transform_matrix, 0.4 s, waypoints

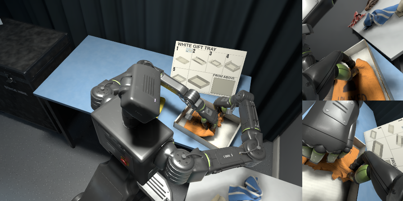R 549 -130 864, 5 -10 -99, -2 99 -10, 4, tips 14 31 124, 22 51 126, 4 50 127, -13 47 122, -27 49 109. L 431 -142 866, 8 -10 -99, -33 94 -12, 1, tips 23 -40 124, 23 -59 126, 9 -54 127, -13 -50 123, -28 -49 110. Base. Camera -260 -361 1892, 46 43 -78, 70 -72 1
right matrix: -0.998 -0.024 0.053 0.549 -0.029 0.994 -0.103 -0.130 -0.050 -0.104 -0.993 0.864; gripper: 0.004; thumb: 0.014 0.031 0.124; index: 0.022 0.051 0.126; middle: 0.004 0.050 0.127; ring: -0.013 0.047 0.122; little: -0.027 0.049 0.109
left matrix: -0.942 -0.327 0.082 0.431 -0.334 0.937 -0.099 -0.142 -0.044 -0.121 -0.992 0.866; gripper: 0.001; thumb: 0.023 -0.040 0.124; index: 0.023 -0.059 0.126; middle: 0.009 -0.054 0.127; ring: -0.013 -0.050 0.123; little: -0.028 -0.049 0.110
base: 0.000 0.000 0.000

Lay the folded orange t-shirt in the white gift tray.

right matrix: -0.984 -0.013 0.177 0.547 -0.027 0.996 -0.080 -0.130 -0.175 -0.084 -0.981 0.854; gripper: 0.001; thumb: 0.020 0.069 0.107; index: 0.019 0.029 0.115; middle: 0.005 0.038 0.119; ring: -0.013 0.048 0.122
left matrix: -0.935 -0.317 0.159 0.428 -0.328 0.943 -0.052 -0.144 -0.133 -0.100 -0.986 0.855; gripper: 0.000; thumb: 0.021 -0.073 0.106; index: 0.020 -0.037 0.116; middle: 0.005 -0.040 0.120; ring: -0.013 -0.047 0.122; little: -0.028 -0.050 0.110
